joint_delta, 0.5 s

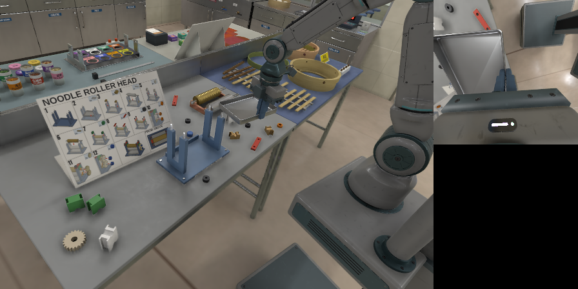R joints -12 15 6 122 -3 43 -71, 444 116 249, 0 0 -100, -100 -1 0, 2. Torso joints 596. Base. Camera -57 723 717, 59 -51 -63, -57 -81 12

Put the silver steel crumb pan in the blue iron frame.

R500498500501500498500498 B500500617
